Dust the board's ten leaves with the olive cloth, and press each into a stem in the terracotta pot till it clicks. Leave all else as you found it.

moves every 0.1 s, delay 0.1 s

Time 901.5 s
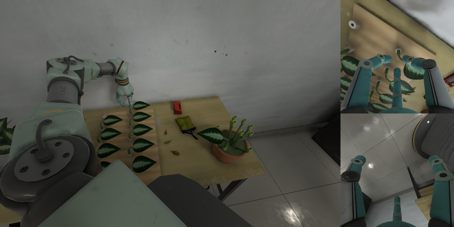C546 R616621207500600500435500576142t500418647i571541647m429541647e608549138 L431642411494600499534503594029t500522647i520489646m480488646e414557349 E540546

hold
hold
L500510499
L500522499
L499530499
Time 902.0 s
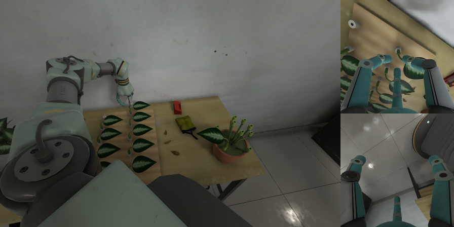C546 R616621207500600500435500576142t500418647i571541647m429541647e608549138 L432643411494600499534503594029t500522647i520489646m480488646e414557349 E540546

L499529499t500495500i497502500m503502500
L500525499500500500500t500494500i496502500m504502500
L501521499t500494500i496502500m504502500
L501513499t500494500i496502500m504503500
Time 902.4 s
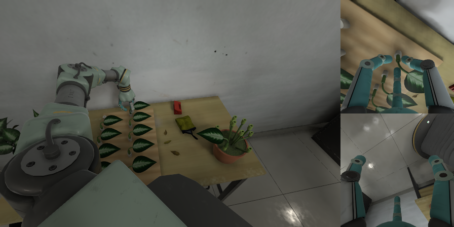C546 R616621207500600500435500576142t500418647i571541647m429541647e608549138 L431655411494600499534503594022t500517647i517490646m483490647e420564351 E540546

Lt500494500i496502500m504503500
Lt500494500i496502500m504503500
Lt500494500i496502500m504502500
Lt500500499i496502500m505502500
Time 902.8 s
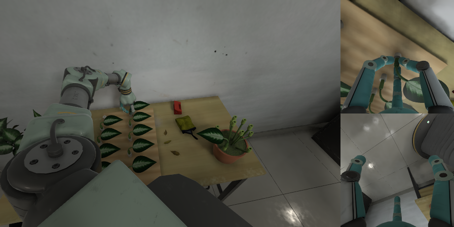C546 R616621207500600500435500576142t500418647i571541647m429541647e608549138 L432658411494600499534503594012t500512647i514492647m487493647e420565351 E540546

Li496502500m505502500
Lt500494497i496503497m505503497
Lt500487495i489506493m511506493
Lt500482492i482510488m517510488
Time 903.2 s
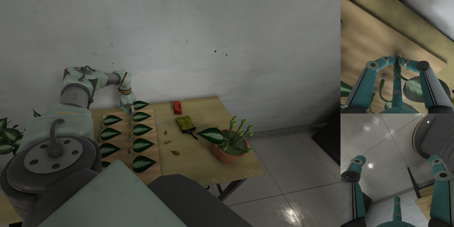C546 R616621207500600500435500576142t500418647i571541647m429541647e608549138 L432658411494600499534503594008t500511647i512494647m489494647e420565351 E540546

Lt500483491i481510488m518510488
Li482511488
L499496498t500485492
L500487498
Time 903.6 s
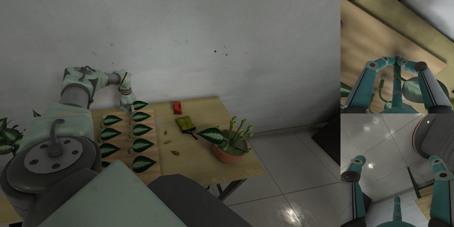C546 R616621207500600500435500576142t500418647i571541647m429541647e608549137 L432658411494600499534503594006t500508646i511493646m490494646e420565351 E540546

L500476497
L504465495500501500500
L510459491500504500500
L524454483500517500500
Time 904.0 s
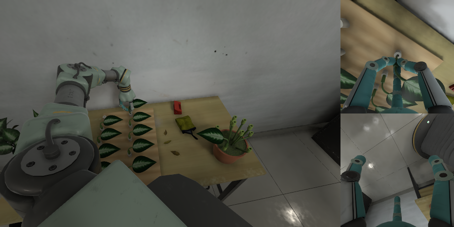C546 R616621207500600500435500576142t500418647i571541647m429541647e608549137 L432651410494600499534503594005t500507646i511493646m490494646e417561350 E540546

L537451474499529500500
L547452466499535499500
L552455461499534499500
L553460458499532500500
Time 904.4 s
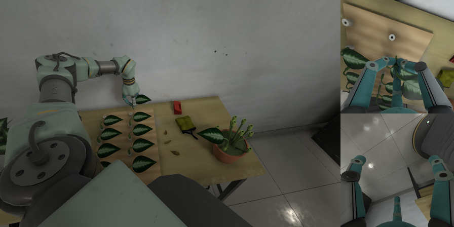C546 R616621207500600500435500576142t500418647i571541647m429541647e608549138 L444635403494600501560503580005t500507646i510493646m490494646e410553347 E540546

L555462457499530500500
L555465456499527500500
L556467455499526500500e519485510
L556470454499525500500
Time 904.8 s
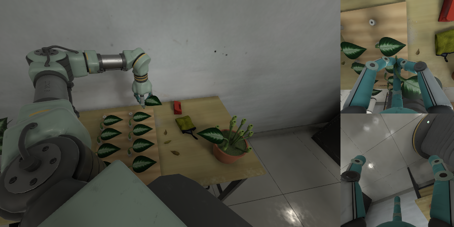C546 R616621207500600500435500576142t500418647i571541647m429541647e608549138 L466619386495600502588503548005t500507646i510493646m490494646e411547348 E540546

L556471454499525500500t500487493m517511488
L557473454499524500500
L558474455499524500500
L558476455499523500500
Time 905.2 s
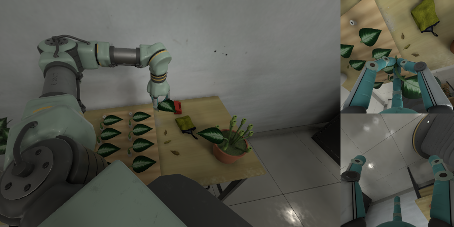C546 R616621207500600500435500576142t500418647i571541647m429541647e608549138 L488609369495600504598504518005t500507646i510493646m490494646e424541354 E540546

L559477456499524500500
L561479457499524501500
L563480458500524501500
L564483460500525500500
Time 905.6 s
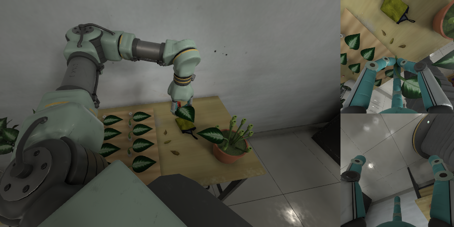C546 R616621207500600500435500576142t500418647i571541647m429541647e608549138 L510601354495600504599505488005t500507646i510493645m490494646e446535359 E540546

L565485462500525500500
L567488465499526500500
L568491467499527501500
L569496470500529501500
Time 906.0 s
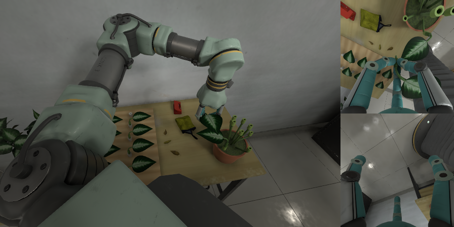C546 R616621207500600500435500576142t500418647i571541647m429541647e607549138 L531596342496600506592506461004t500507646i510493645m490494646e466531359 E540546

L569500473500531501500
L565506478500532501500
L559512482500531501500
L551519487500528500500
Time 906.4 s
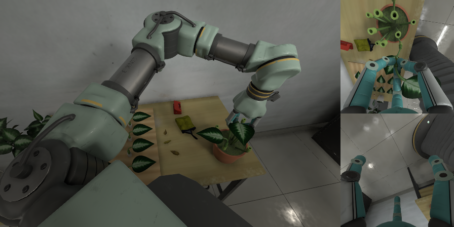C546 R615621207500600500435500576142t500418647i571541647m429541647e607549138 L559597331496600507566508426004t500507646i510493645m490494646e498529349 E540546

L542523491500525500500
L530528495500517500500
L520530497501509500500i484512489m517512488
L510526498
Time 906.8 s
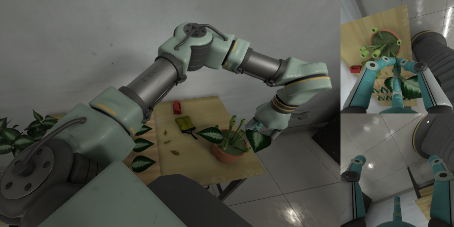C546 R615621207500600500435500576142t500418647i571541647m429541647e607549138 L575606328497600508543509410004t500507646i510494645m490494646e510536342 E540546

L504518499
L501509499500500499500
L499505500
hold
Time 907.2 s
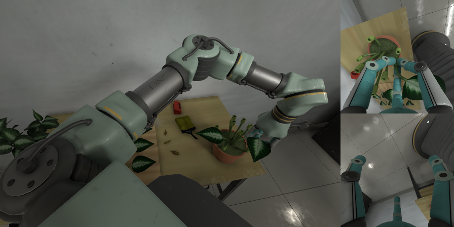C546 R615621207500600500435500576142t500418647i571541647m429541647e607549138 L577613328497600509542509410005t500508647i511494646m490495646e512539341 E540546

L498500500
hold
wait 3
L497499500
hold
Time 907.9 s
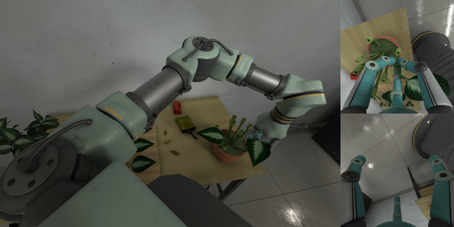C546 R615621207500600500435500576142t500418647i571541647m429541647e607549138 L577614328497600508542509410006t500508647i511494646m490495646e512539342 E540546

hold
hold
L499503502499497500500
L499506503498495500500
L499509503498495500500
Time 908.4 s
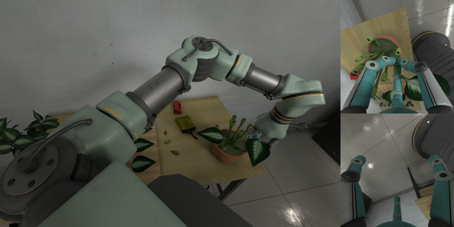C546 R615621207500600500435500576142t500418647i571541647m429541647e607549138 L577615328497600508544508410006t500508647i511494646m490495646e512541342 E540546

L499508502t501485492m518509488
L499508501
L499507499
L498504499
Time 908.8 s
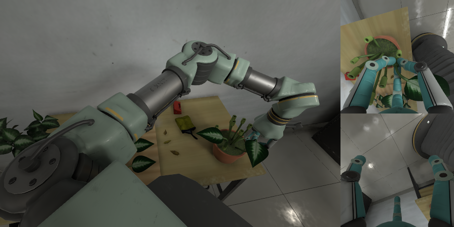C546 R615621207500600500435500576142t500418647i571541647m429541647e607549138 L577618329497600506547507412006t500508647i511494646m490495646e512543342 E540546

hold
hold
hold
L498497500
